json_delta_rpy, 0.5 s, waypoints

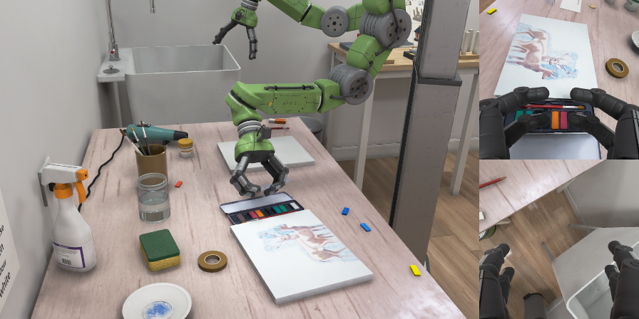R 559 -171 244, 31 10 -95, 95 -8 30, 126, tips 18 -74 147, 18 74 147, -18 74 147, -18 -74 147. L 272 566 66, -36 63 -69, 79 60 12, 24, tips 18 20 131, 18 -20 131, -18 -20 130, -18 20 131. Base. Camera 66 1479 592, 25 -87 -42, -96 -28 0

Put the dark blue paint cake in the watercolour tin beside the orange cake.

{"right": {"position": {"x": 0.2, "y": 0.3, "z": -0.1}}, "left": {"position": {"x": -0.1, "y": -0.2, "z": 7.8}, "rotation": {"roll": 0.0, "pitch": 0.2, "yaw": 0.1}, "thumb": {"thumb_x": 0.0, "thumb_y": 0.3, "thumb_z": 0.1}, "index": {"index_x": 0.0, "index_y": -0.8, "index_z": -0.1}, "middle": {"middle_x": 0.0, "middle_y": -0.2, "middle_z": -0.1}, "ring": {"ring_x": 0.0, "ring_y": -0.1, "ring_z": -0.1}}, "base": {"forward": 0.1, "left": -0.2, "turn_left": 0.0}}
